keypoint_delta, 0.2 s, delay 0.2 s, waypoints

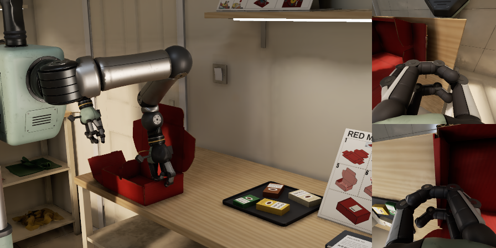R -88 627 1665, 18 96 -20, -65 27 71, 17, tips 0 -4 134, 23 -23 93, 0 30 145, -23 -22 92. L -384 551 1985, 27 91 -31, -61 41 68, 32, tips 0 -1 135, 23 20 92, 0 -51 146, -23 24 93. Base. Camera 685, -1 24 97, 100 3 0

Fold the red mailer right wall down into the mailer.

R506502491477510526499498502t500505500i500502506m500497500r500501507 L457593545555466440537442460t500500499i500500500m500500500r500500500 B500501500
